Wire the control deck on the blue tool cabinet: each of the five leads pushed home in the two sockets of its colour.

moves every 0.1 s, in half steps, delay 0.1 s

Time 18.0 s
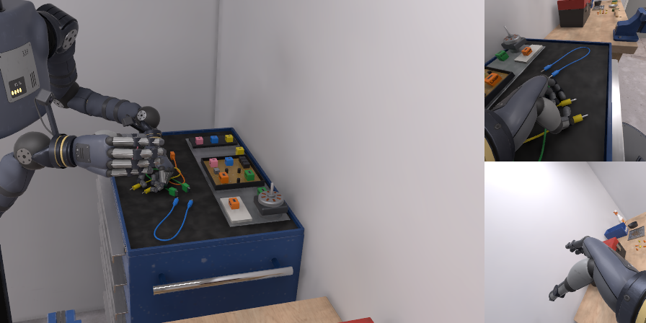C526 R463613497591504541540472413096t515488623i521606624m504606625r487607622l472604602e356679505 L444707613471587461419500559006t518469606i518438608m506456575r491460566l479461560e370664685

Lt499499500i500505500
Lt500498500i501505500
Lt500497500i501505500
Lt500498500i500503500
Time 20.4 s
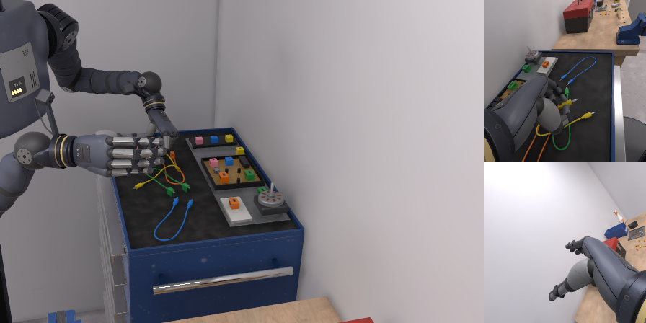C526 R463613497591504541540472413096t515488623i521606624m504606625r487607622l472604602e356679505 L448683626478592469420500559000t518465607i519445609m506455563r490458556l478458551e372654695

L518426571520502484500
L520428572519502485500
L521430575519502485500
L521434575518502483500
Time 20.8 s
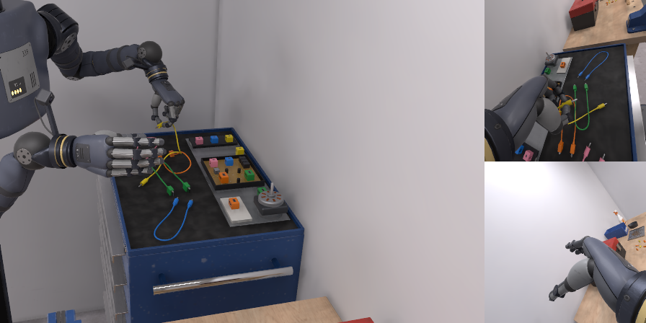C526 R463613497591504541540472413096t515488623i521606624m504606625r487607622l472604602e356679505 L452667643489598484420501561000t518465607i519445609m506455563r490458556l478458551e373646702

L519440570518502484500
L516448559516502488500
L513460543512500491500
L509474530508500493500
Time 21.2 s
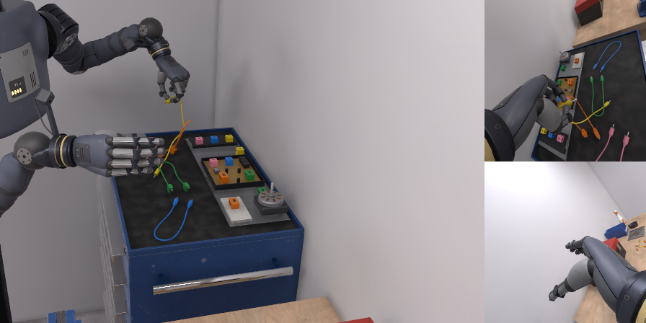C526 R463613497591504541540471413096t515488623i521606624m504606625r487607622l472604602e356679505 L456654658500600496421503562000t518465607i519445609m506455563r490458556l478458551e374642705

L507486517
L502492508503500499500
L501496503
hold
